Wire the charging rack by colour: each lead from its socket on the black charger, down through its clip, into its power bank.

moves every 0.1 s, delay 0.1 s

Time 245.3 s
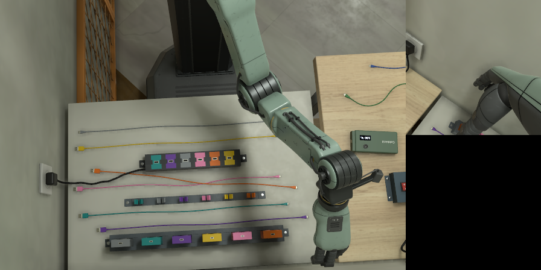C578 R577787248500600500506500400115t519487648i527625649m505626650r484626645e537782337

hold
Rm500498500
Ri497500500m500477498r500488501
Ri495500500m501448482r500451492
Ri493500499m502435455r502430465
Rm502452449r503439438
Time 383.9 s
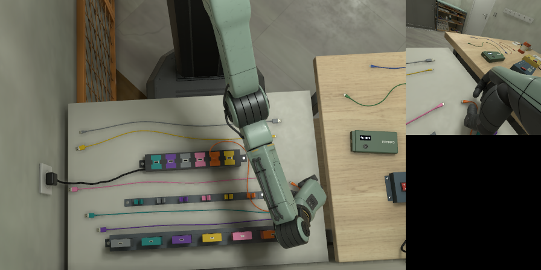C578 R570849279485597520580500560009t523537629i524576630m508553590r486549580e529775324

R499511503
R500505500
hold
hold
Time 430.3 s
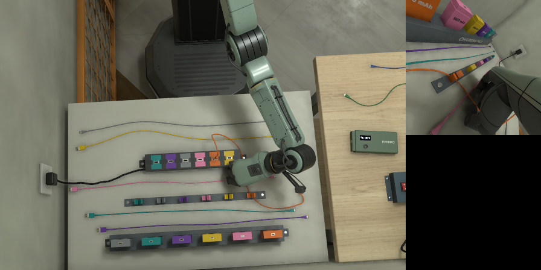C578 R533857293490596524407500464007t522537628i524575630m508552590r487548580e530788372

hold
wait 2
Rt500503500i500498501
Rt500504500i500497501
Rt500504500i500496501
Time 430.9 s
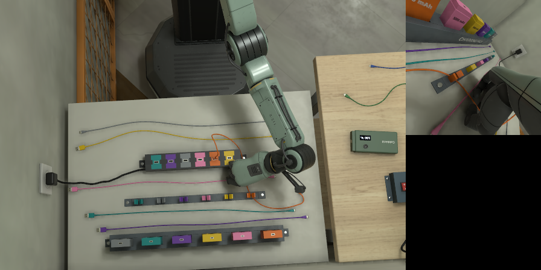C578 R532857293490597524407499464005t522538628i524574629m508552590r487548580e530788372

Rt500503500i500496501
Rt500503500i500497501
Ri500497501
Rt500503500i500497501
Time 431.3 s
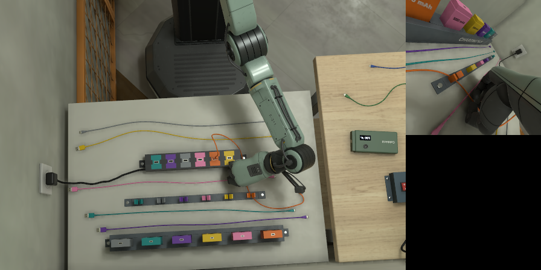C578 R532857293490597524407500464000t522543628i525569629m508552590r487548580e530788372

Rt500503500i500497501
Rt500504500i500497501
Rt500504500i500497501
Rt500504500i500497501
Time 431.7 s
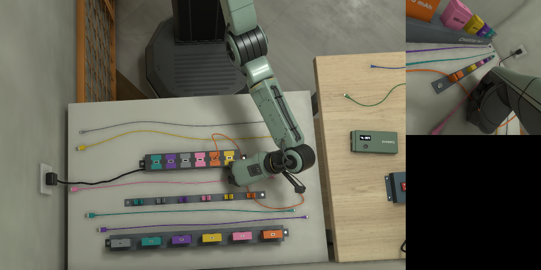C578 R532857293490597524407500464000t522546628i525566629m508552590r487548580e530788372

Rt500504500i500497501
Rt500504500i500496501
Rt500500499i500501501
Rt501504498i501497499m500500499r500500499
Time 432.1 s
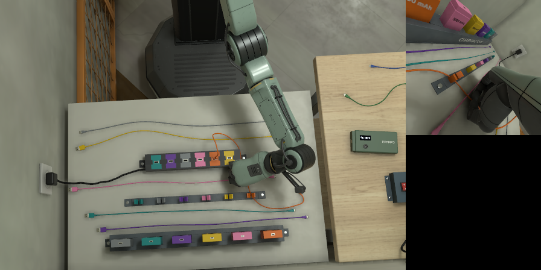C578 R533857293490597524407500464000t522548630i525565631m508552590r487548580e530788372

Rt501508496i501494497m500500496r500500496
Rt502510495i502491496
Rm500500496r500500496
Rm500500496r500500497
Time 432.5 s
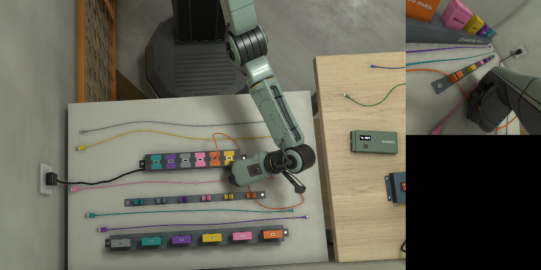C578 R532857293490597524407500464000t523548629i526564630m508552586r487548576e530788372

Rm500500496r500500497
Ri500492496m500500496r500500497
Rm500500496r500501497
Rm500500496r500501497
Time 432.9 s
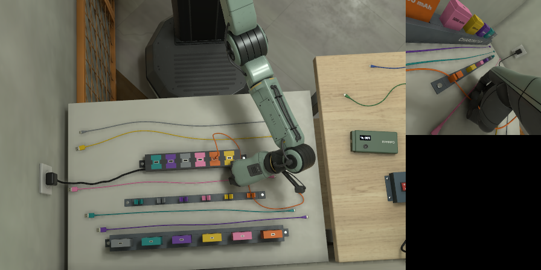C578 R533857293490597524407499464000t522548629i525564630m508552580r487549572e530788372

Rt501509495m500500496r500501497
Rm500501497r500501497
hold
Rm500501499r499501498
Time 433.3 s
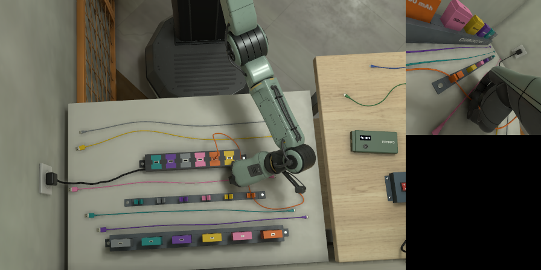C578 R533857293490597524407500463000t522548629i525564630m508554576r486551568e530788372

Rr499502499
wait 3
R500501502
R500498502
R500495502
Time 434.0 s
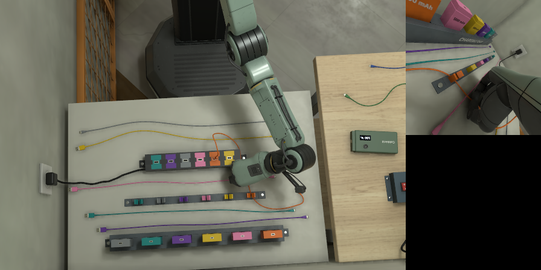C578 R533856293490597524407500463000t522548629i525564630m508554576r486552567e530789372

R501491503t501508496i501493497
R502488505t501505497i501496498
R502490505t501504498i501496499
R501494503
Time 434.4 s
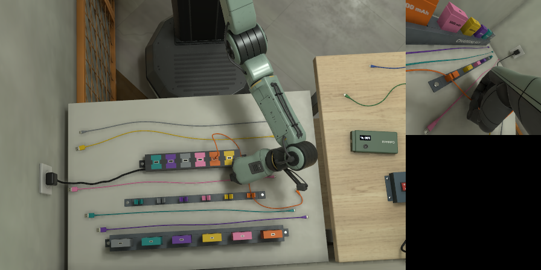C578 R534852295490597524407500463000t522548629i525564631m508554576r486552567e530790374

R500497501m500500501r500499501
R500499500
Ri500496498
hold
R500500501t501505497
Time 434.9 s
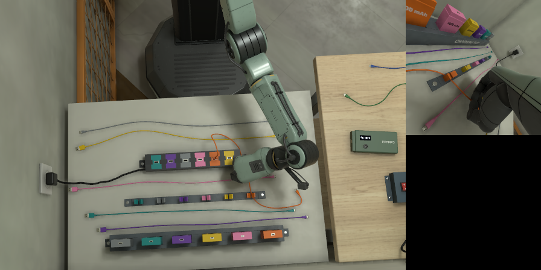C578 R534851295490596524407500463000t522548630i525564631m508554577r486551568e530790374

R501498504499499499500
R501496508498498499500
R502494514497496499500
R503491519496493498500
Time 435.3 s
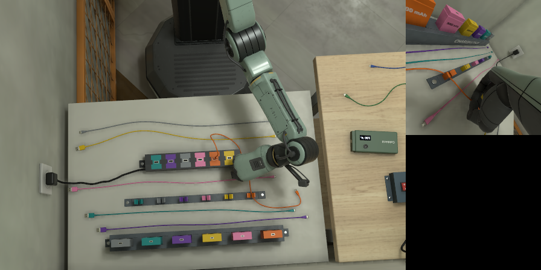C578 R534850298491597521408500460000t522547630i525564631m508554577r486551568e528794380

R503490523495492498500t501506497
R503490526495492498500t501507496i501495497
R502491528495491497500t501508496i501494497m500500499r500501499
R501492529495491497500t501508495i501493496
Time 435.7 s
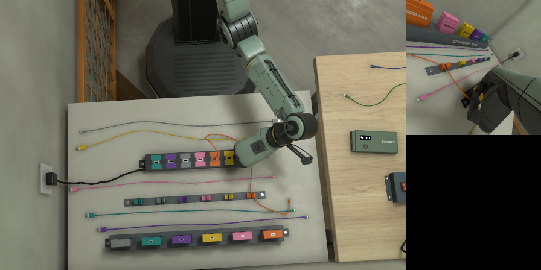C578 R536846308492599513413500450000t522548629i525564631m508554577r486551568e523803396

R500492530495491497500t501509495
R499492529496491496500t502510494i502492495
R499493527497491497500
R499494525497492497500
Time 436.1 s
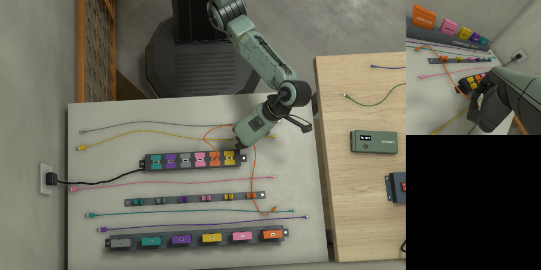C578 R536842320496600505421500438000t522548629i525564630m508554576r486552567e515809412

R499495523497493497500
R498495522497493497500
R498495520498493498500
R499496518498494498500t500507496i500494497
